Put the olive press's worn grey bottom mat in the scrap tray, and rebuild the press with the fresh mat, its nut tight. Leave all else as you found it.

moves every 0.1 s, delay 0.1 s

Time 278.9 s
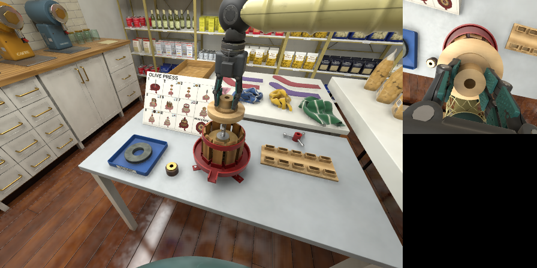C540 R521562373500600500593501463044e623501309 E511540

R500504500
R500504500
hold
hold
R499508499
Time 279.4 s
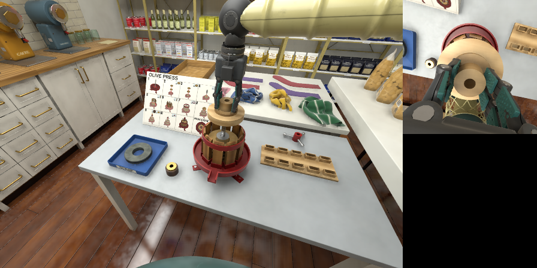C540 R521564373500600500593500463044e623503310 E511540

R499518499
R500524500
R500525500e503511507
R499524499
R500519499
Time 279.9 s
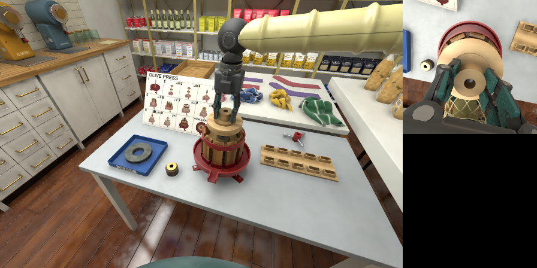C540 R521577373500600500593500463044e624508312 E511540

R500510500
hold
hold
R499499499
R499501499
R500504500
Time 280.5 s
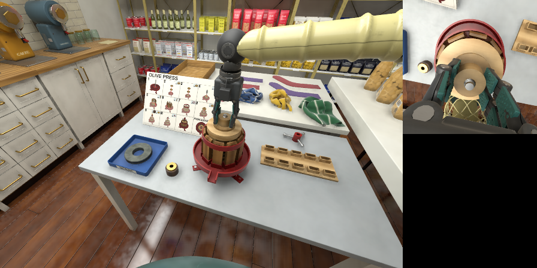C540 R521580373500600500593500463044e624508313 E511540

R500505500
hold
hold
hold
R500508500
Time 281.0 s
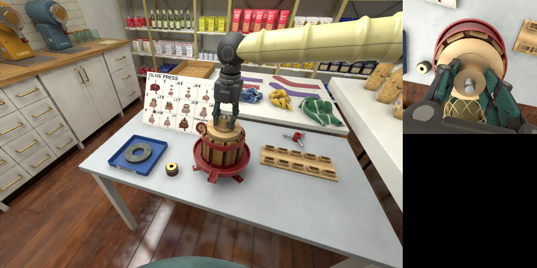C540 R521581373500600500593500463044e625509313 E511540

R500517500
R499519500e501510506
R499516500
R500512499
R500508499
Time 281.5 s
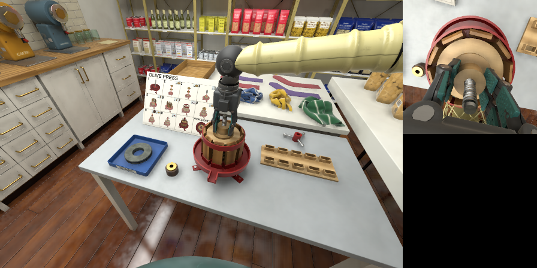C540 R521590373500600500593500463044e625513316 E511540

hold
hold
hold
hold
R500500500500500500516
hold
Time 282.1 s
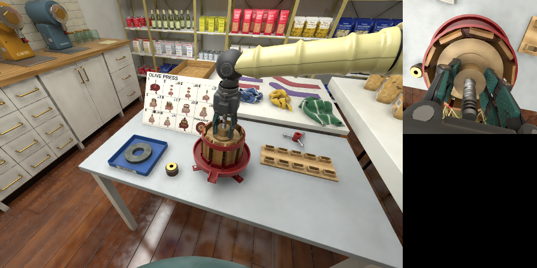C540 R521591373500600500593500463047e625513316 E511540

hold
hold
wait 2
R499488500
R499474500
R500460499500504500500e498485490
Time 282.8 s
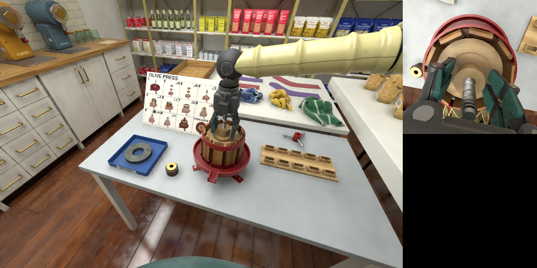C540 R521588373500600500593501463061e624510314 E511540

R500454500500509500503e497482489
R498454500500513500500e493479489
R494459500500515499500e489478490
R486476498499516499500
R477494496499517500500
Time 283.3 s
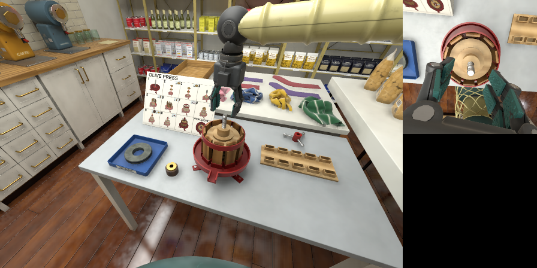C540 R519564373500600501583501444063e620499309 E511540

R469513494500517500500
R463525493500516500503e472494514
R461530492500514500500e469497517
R460532493500512500500e467498517
R460531492500507500500e467502518
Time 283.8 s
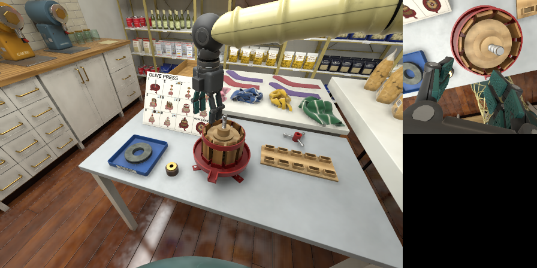C540 R500575369500600500563500422066e603495316 E511540

R460531492e467505520
R461531493e467507519
R461532493501500501504e466508519
R462533492e466510518
R464535493500499501504e466512518
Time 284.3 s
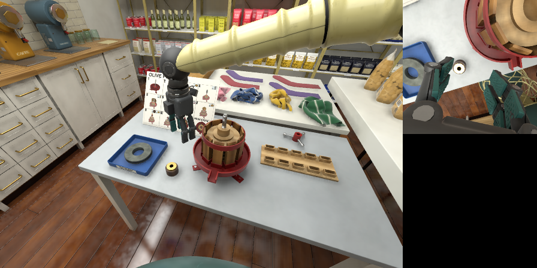C540 R478593365501600500559500419071e584499327 E511540

R473541495e472516517
R484546497e479518516
R493548498e486520515
R497547499e490520514
R500538500e493517511
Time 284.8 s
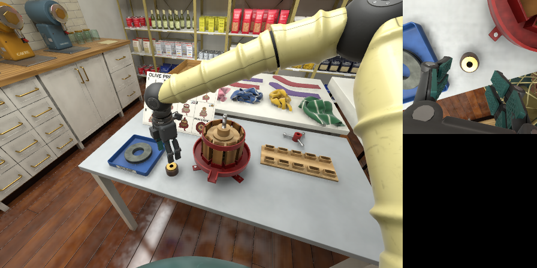C540 R468614363500600500560499420072e573507334 E511540

R500527499e495511507
R501513499e498506503
R500503500
hold
hold
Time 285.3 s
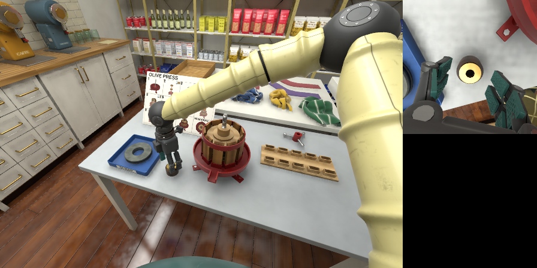C540 R468627363500600500560500420072e571512338 E511540

R500507500
R501514500
R501518500
R500518500
R499517499e496510506
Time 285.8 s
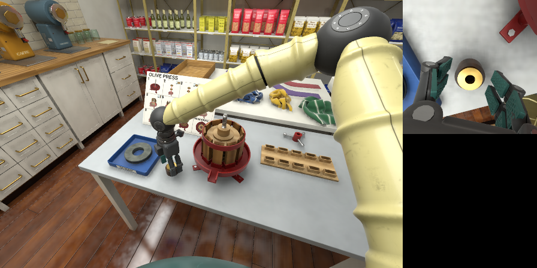C540 R468634363500600500560500420072e569515339 E511540

R500515499e497509505
R500509500e498505503
hold
hold
R500500500500500500460
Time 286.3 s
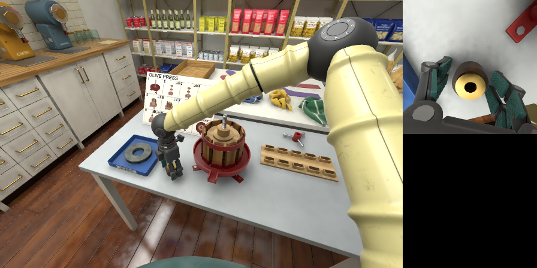C540 R468638363500600500560500420072e568518341 E511540

R500500500500500500460
R500500499500500500460
R500499499500500500460
R500499500500500500490
R500500500500500500490
R500500500500500500490
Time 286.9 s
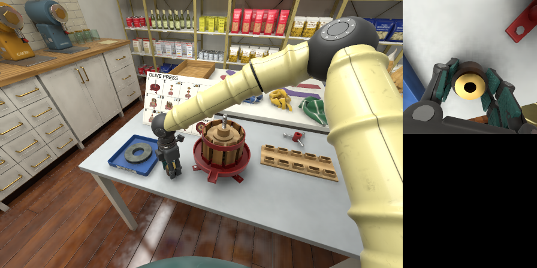C540 R468638363500600500560500420050e568518341 E511540

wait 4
R500487500
R500472500500499500500
R500458500500496500500e511483490
R500451500500494500500e514483489
R500447501500494500500e513482487
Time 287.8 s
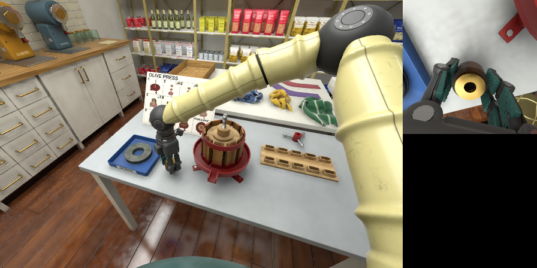C540 R468625363500600500563500422050e573511336 E511540

R501447500500493499500e512482487
R504448501500492499500e514483487
R509449503499492500500e518485487
R519453505499493500500e525487486
R528457506500493500500e530490485
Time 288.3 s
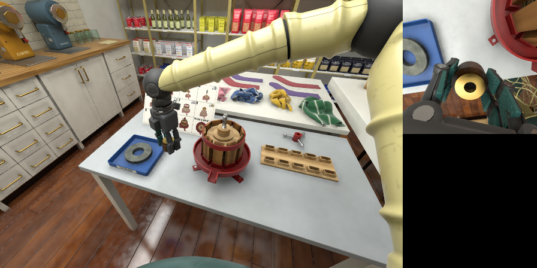C540 R471596364500600500573500432050e583501329 E511540

R535463506500492500500e535493484
R541467507500492500500e538496483
R542471508500493499500e537498484
R543471509499493499500e536500483
R543471509499493499500e534500482
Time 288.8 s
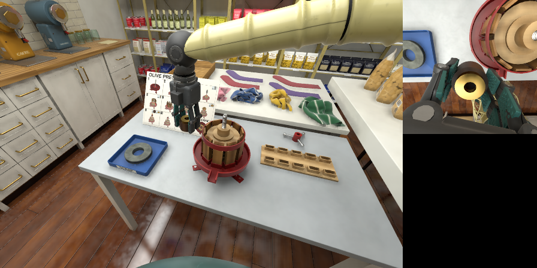C540 R492577368500600500582501443050e603499319 E511540

R543471509500494500500e533500482
R543471508500493500500e532500482
R542473508500493499500e529502483
R535488507500493499500
R526504505500493499500
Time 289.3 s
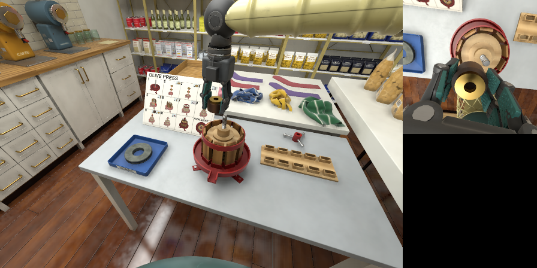C540 R515561372499600500589501455050e621501310 E511540

R514516503500495499500
R504519501
R499513500
hold
hold
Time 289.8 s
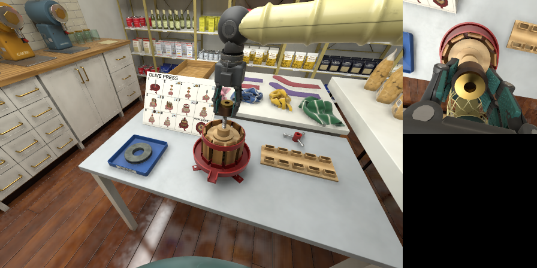C540 R521568373500600500592500460050e623504310 E511540

hold
hold
R499502500
R499504500
R500505500
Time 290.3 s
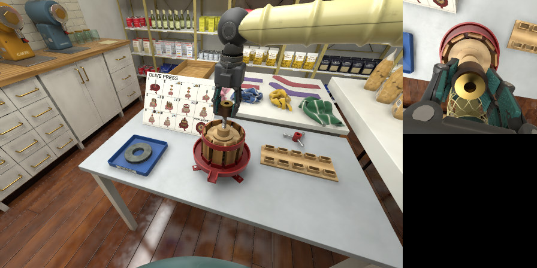C540 R521569373500600500592500460050e623504310 E511540

R500505500e502506503
R500505500e502506503
R500504500e501503501
Re500501500
hold
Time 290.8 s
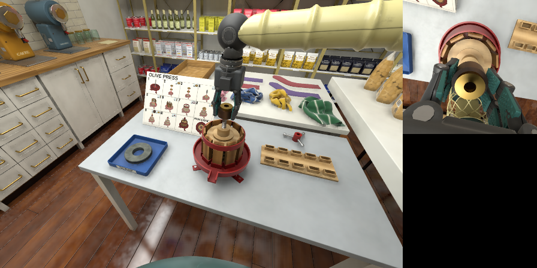C540 R521571373500600500592500460050e624506311 E511540

hold
R499510500
R499520499
R500524500
R500521500
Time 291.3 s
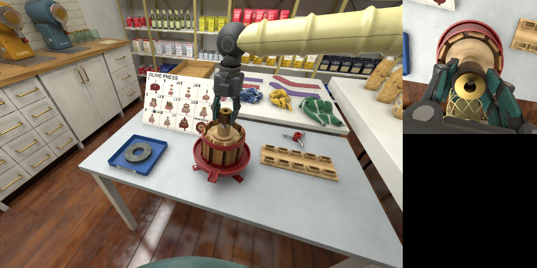C540 R521578373500600500592500460050e624507313 E511540

R500516499
R500511499
hold
hold
R499499500
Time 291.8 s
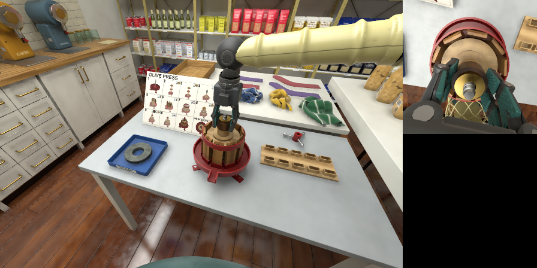C540 R521584373500600500592500460050e624509314 E511540

hold
R500500500500500500518
R500500500
hold
hold
hold
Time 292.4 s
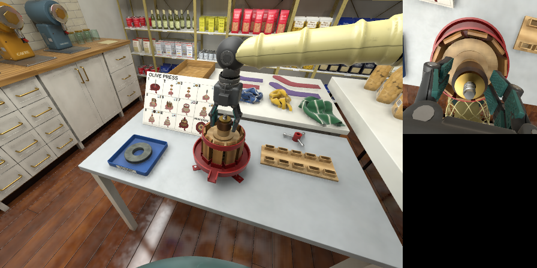C540 R521584373500600500592500460068e624509314 E511540

hold
R500486500e501499499
R500472500
R500459500
R501453501500500500497e497484490
R511460505e504491490
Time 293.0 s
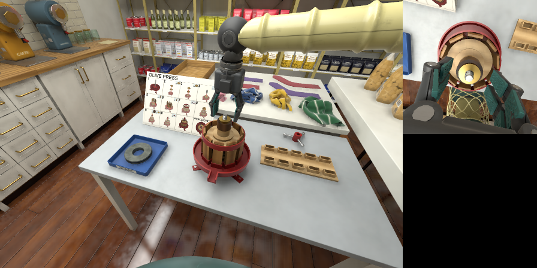C540 R521567374500600501592500460068e624504310 E511540

R524477510
R535500514
R540519516
R542527517e524522495
R544528517500501500500e524523494
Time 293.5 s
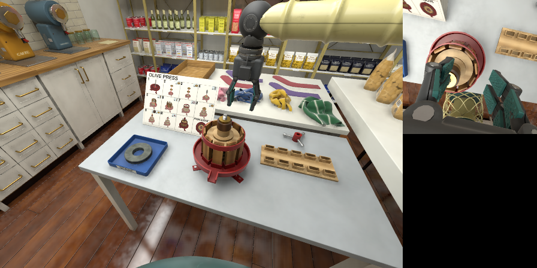C540 R540568381500600500592500460065e634509306 E511540

R543527516500501500497e522521493
R542526516e520519494
R542527517e519519494
R542527517e517519494
R543527517e516520494
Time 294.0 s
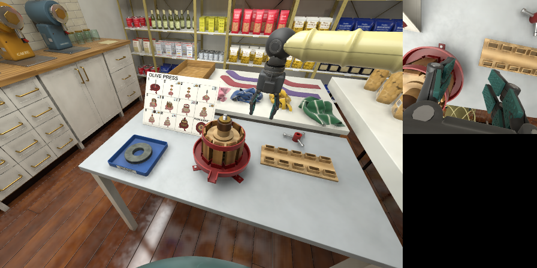C540 R564584391499600500591500459062e645521302 E511540

R542526517e515518494
R542527517500501499500e514518495
R542527517500501499497e513518495
R542526517e512518495
R542526517501500500497
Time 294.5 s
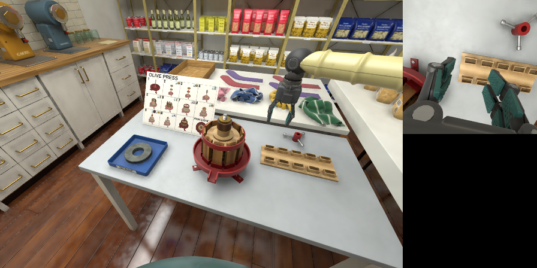C540 R588598401500600499591500458059e653531300 E511540

R542527516
R542526517501501499500
R541526517e506518501
R542526517
R543527516
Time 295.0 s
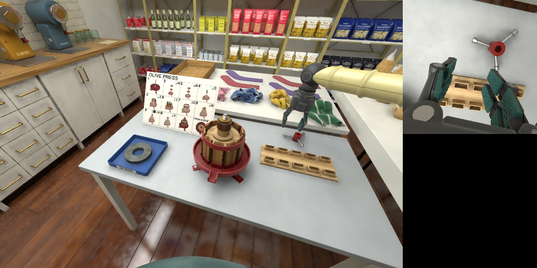C540 R612614410500600500591500458058e656541299 E511540

R539526516500500500497
R527524511e501516505
R514521506
R505512503
R500503501
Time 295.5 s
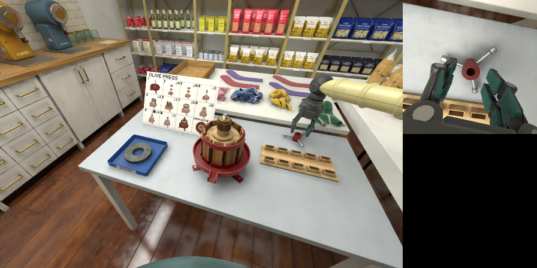C540 R625626415499600499591500458055e657547301 E511540

hold
hold
hold
hold
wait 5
R499505500501501500500
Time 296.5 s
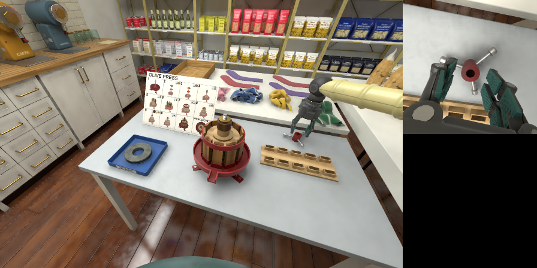C540 R625625415500600500591500458055e657547301 E511540

R500512499
R500514499
R500512500
R499506500500500499500
hold
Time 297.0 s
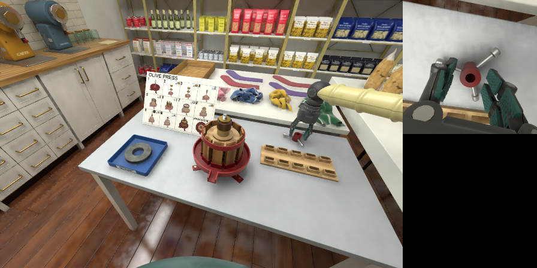C540 R625631415500600500590501457055e657549301 E511540

hold
R500500500500500500460
R500500500500500500460
R500500500500500500460
R500499500500500500460
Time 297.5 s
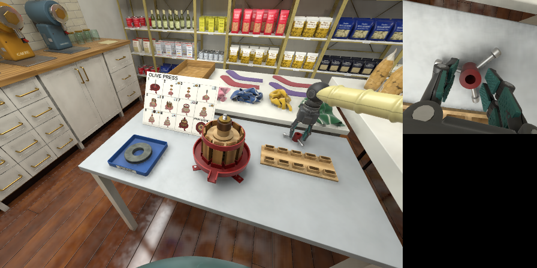C540 R625632415500600500590500457033e657549302 E511540

R499499500
hold
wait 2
R499486500e501498498
R498473500
R490462496
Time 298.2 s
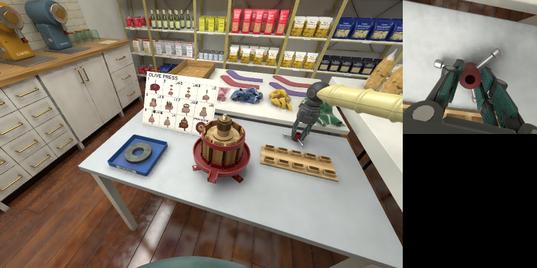C540 R625628415500600500590500457033e657548301 E511540

R479458492
R468461488e498481495
R460468485e498486497
R457472483
R457471483
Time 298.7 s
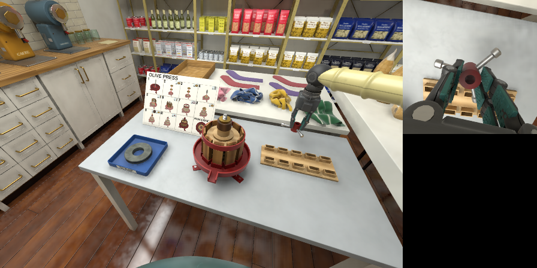C540 R610609409501600501590500457033e656538298 E511540

R457470483
R457470483e492484501
R457471483e492486502
R457472484e490484503
R457471484e488481504
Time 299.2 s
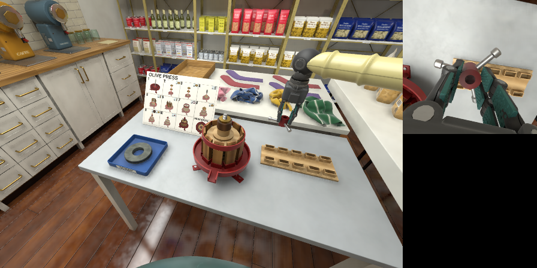C540 R587594400501600501590500457033e651528299 E511540

R457471483e487481504
R456470483e486481505
R457471483e485482506
R457472483
R457471484
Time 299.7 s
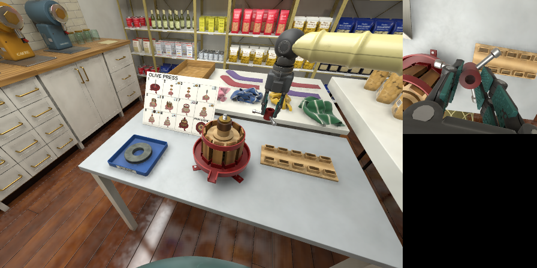C540 R563579390501600500590500457033e644517302 E511540

R457470483
R457471483e480481506
R458471484e479483507
R458471484e478481506
R457471484e476480506
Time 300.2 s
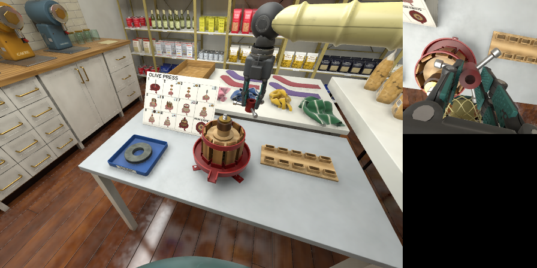C540 R542565382501600500590500457033e634508304 E511540

R459474484e476481505
R464485486e479486506
R472499489
R484512494
R495518498
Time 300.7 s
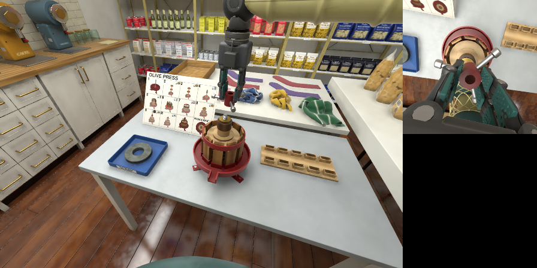C540 R521556373501600500590500457033e622500308 E511540

R500512499
R501503500
hold
hold
hold
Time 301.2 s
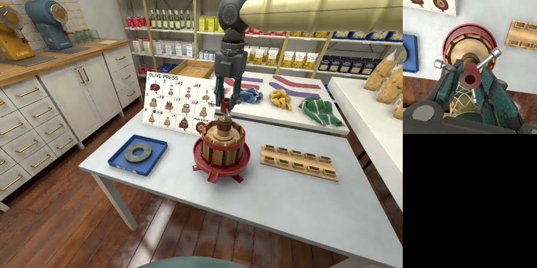C540 R520561373500600500590500457033e622501309 E511540

hold
hold
R500499499
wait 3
R499503500
R499507500
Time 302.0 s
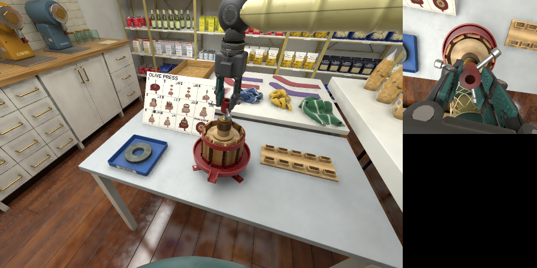C540 R521561373500600500590500457033e622501309 E511540

R500508500
R500506500
Re502504502
R499500499
hold
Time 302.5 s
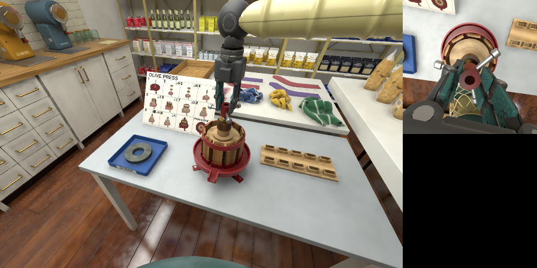C540 R521565373500600500590500457032e623503310 E511540

hold
R500500500
R500502500
R500499500
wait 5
R499499500500523500500
R499499500500546500500e491479489
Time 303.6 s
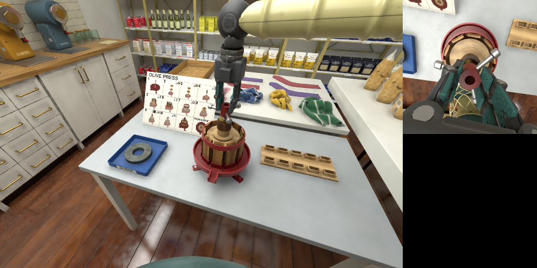C540 R520565373500600500588500453032e622500309 E511540

R499499500500554500500
R499499499500554499500e487476486
R499499499500554499500
R499499499500553499500e482474486
R499499499500554499500
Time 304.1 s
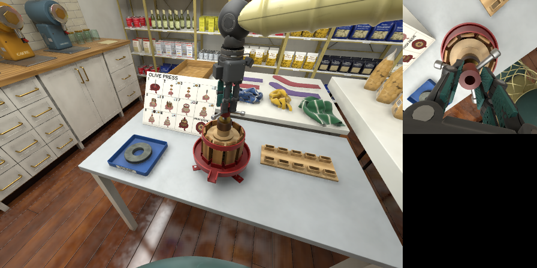C540 R520565373500600500516500401032e616490302 E511540

R499499499499550499500e479475486
R499497499499530499500
R499495500
hold
R499494499500500500500
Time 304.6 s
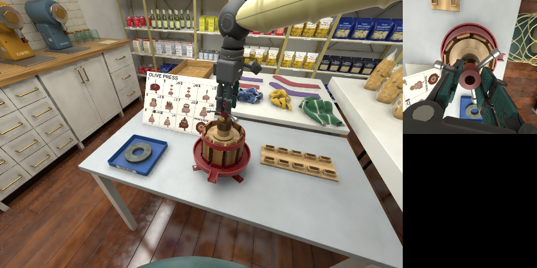C540 R521565373500600500449500414032e609480296 E511540

hold
hold
R499498499
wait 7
R499500500500500500517
hold
hold
hold
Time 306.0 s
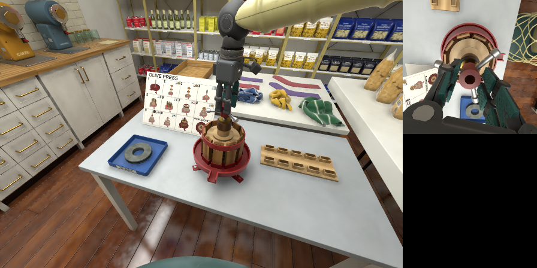C540 R520565373500600500449500414050e609480297 E511540

R501500499
hold
hold
hold
R498490502500500500496
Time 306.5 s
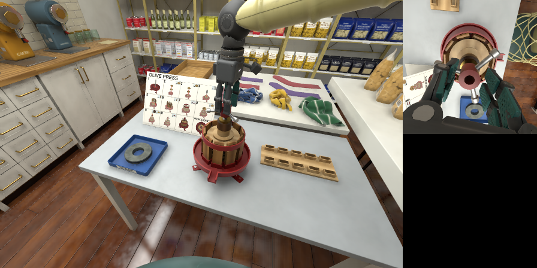C540 R521565373500600500449500414050e609480297 E511540

R496482505500500500473
R492486513
R489496521500500500466
R487502524
R487504521e485507518
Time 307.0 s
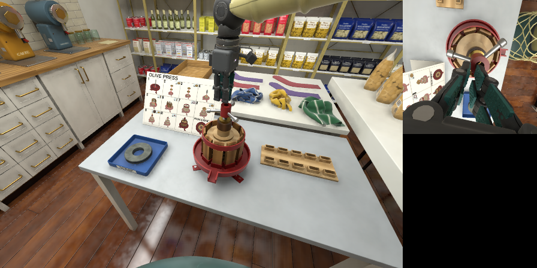C540 R516560381500600500449500414000e603480301 E511540

R491511512e491508515
R497519505e497507509
R500520501500500500500e500505506
R500516500e500504505
R499509500e500502502
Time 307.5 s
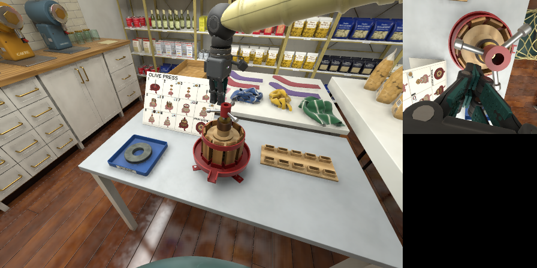C540 R514569385500600499449499414000e600483306 E511540

Re500501500
hold
hold
R510500503
R522501505
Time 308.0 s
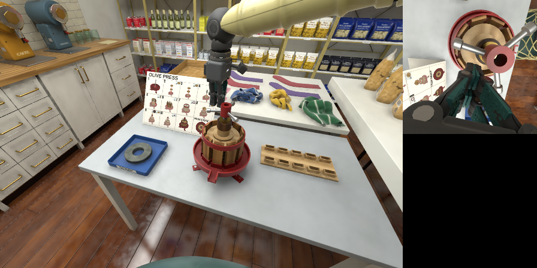C540 R516569385500600500449500414000e602484306 E511540

R530501500
R532500493e527503487
R531500481e530500480
R526501469e528496474
R513499461e521493474
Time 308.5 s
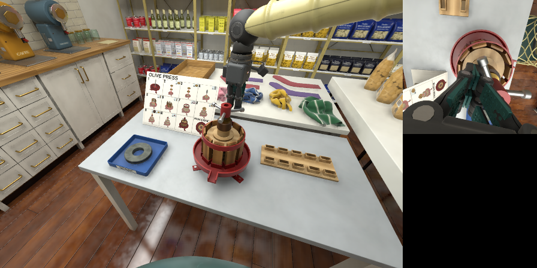C540 R531570378500600500449500414000e615484297 E511540

R500499458e513490477
R482500463e498489487
R468500471e485488497
R460500485e474490508
R458500500e468493517
